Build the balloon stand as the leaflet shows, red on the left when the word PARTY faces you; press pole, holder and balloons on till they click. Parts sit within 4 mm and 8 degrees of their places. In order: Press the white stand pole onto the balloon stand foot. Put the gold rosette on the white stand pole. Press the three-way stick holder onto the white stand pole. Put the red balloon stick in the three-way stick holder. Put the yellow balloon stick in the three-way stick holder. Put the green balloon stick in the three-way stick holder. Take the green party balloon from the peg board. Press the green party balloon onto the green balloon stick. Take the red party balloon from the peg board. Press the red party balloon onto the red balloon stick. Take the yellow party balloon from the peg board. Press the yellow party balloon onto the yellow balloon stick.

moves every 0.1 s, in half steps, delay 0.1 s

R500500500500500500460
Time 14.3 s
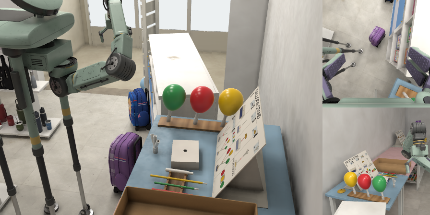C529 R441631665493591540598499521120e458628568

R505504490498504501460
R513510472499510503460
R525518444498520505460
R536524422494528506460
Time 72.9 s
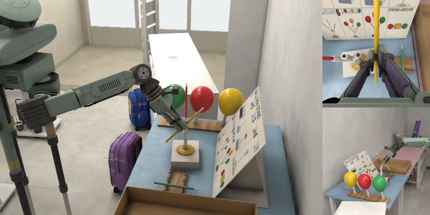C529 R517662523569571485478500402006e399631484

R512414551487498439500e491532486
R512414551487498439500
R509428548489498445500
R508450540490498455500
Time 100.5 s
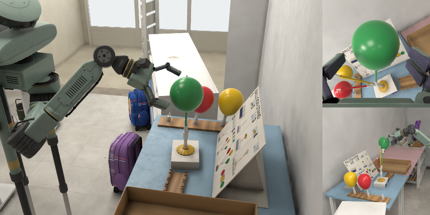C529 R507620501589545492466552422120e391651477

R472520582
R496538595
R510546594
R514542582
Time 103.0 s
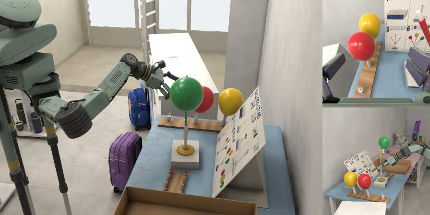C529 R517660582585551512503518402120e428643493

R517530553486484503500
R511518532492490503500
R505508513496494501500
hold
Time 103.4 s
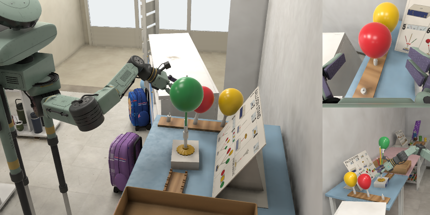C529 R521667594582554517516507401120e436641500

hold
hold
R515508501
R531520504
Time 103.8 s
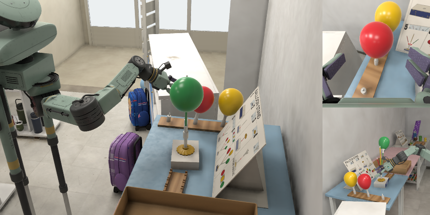C529 R521667594582554518516507402120e437642500

R550534510502502499500
R562542512
R566542513
R559538511
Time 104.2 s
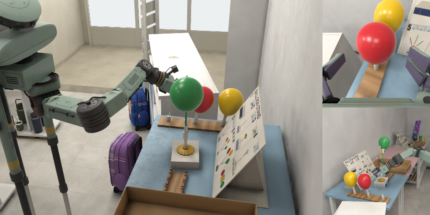C529 R532674596582554517515508402120e443647505

R553534511
R548534510e523516522
R539526507
R525518504499500498482
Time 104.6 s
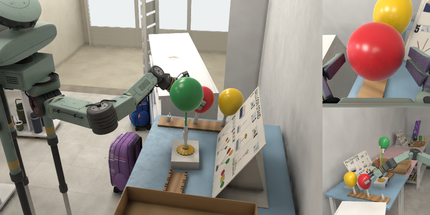C529 R542681598582554517515508402120e447651509

R513508502
hold
hold
R498498501
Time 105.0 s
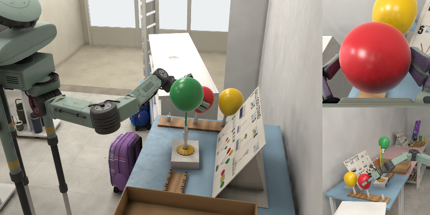C529 R545683599583554517515507401120e449652510

hold
hold
R494496502499500492500
R488492502499500485500
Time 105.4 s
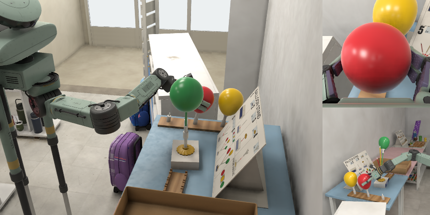C529 R545683599583553517515507401105e448652510

R490484501498500488500
R498478501
R504468499
R506462498
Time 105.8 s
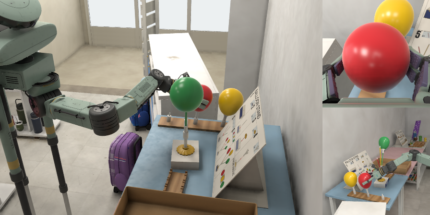C529 R544679599586548516516505401103e448651510

R506462498
R504468501
R502484499
hold
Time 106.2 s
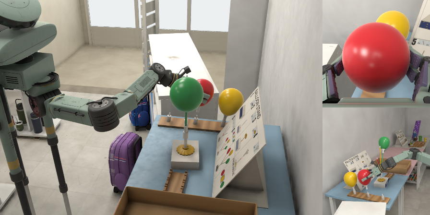C529 R545673599586548516516505401103e448649510

hold
hold
R494482496496500499500e493478498
R487460488489498500500e485460495
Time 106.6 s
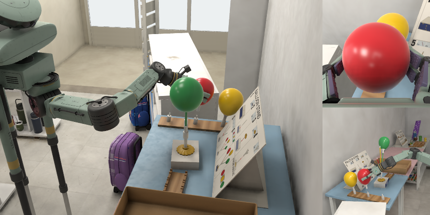C529 R545672599586548516516505401104e447648510

R479432478480494499500e473438490
R472416470474492499500e464428487
R470404468471490497500e466442489
R469400466470490498500e473464489
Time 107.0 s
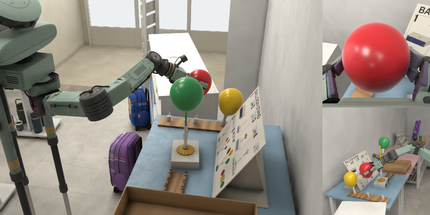C529 R539654593586549512521487403103e441634508

R469402466470492500500e484486491
R468400465470492498500e483480493
R469402466471490497500e486482496
R470402464470490498500e490488497
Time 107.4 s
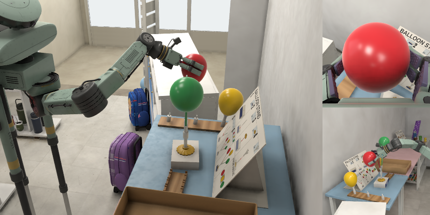C529 R533636587586550508526469409103e438631506

R473420465474492499500e498498501
R477438466477494500500e490490497
R484468467485496499500
R489494474491498499500
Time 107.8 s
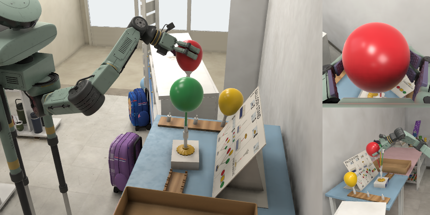C529 R527620579587550504532452418104e435629505

hold
R501504496
R502500499500502500506
hold
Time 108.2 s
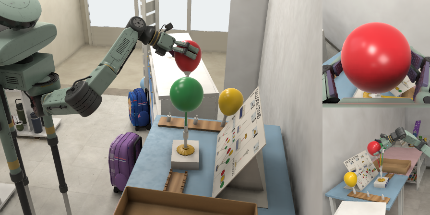C529 R527621577587550503531451419106e434629503

R500500500500500500500
hold
hold
R500502500
R501504497
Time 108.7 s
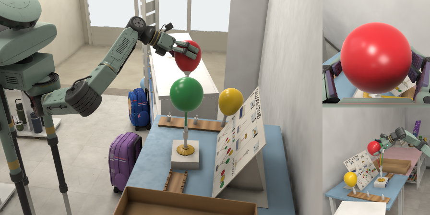C529 R527621577587550503531451419107e433629503

R502506495498500501500
R501506496
R499506498
R499506498
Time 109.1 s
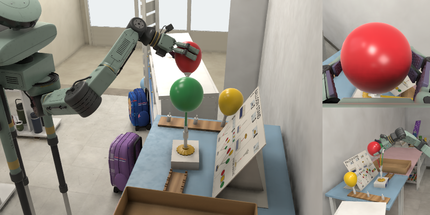C529 R527623576587550503532450419107e433630503

R501506496
R501506496
R499506496
R499508496
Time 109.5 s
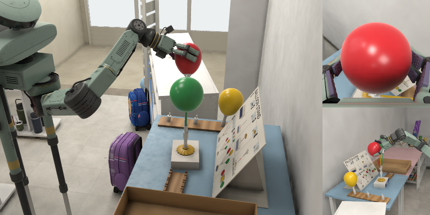C529 R527624575586550503532450419107e433630502

R498510494
R500510494
R501508496
hold
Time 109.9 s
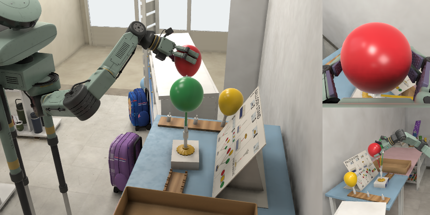C529 R527626574587550503532450419107e432632501

hold
hold
R499502498500500500490
R501504496
R501506496
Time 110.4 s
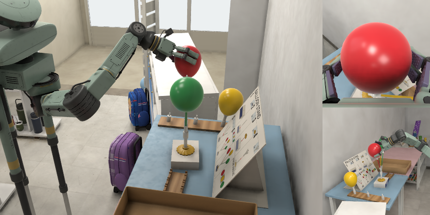C529 R527626574587550503532450419107e432632501

R501508496
R500510494
R502512493
R501514491
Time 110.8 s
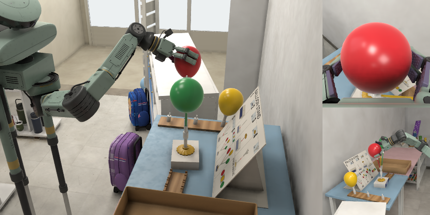C529 R526626574587549503532450419107e432632500

R503516490
R502502499500500500500
R504502499501500502500
hold
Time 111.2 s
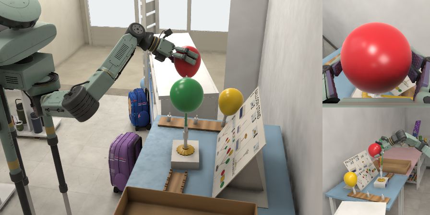C529 R527626574587549504532450419107e432632500

hold
hold
hold
R500500500
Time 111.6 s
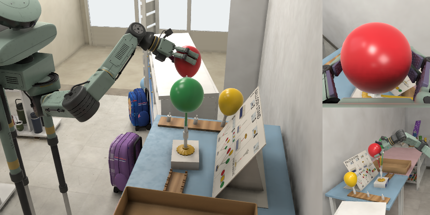C529 R527626574587550504532450419107e432632500

hold
hold
hold
hold
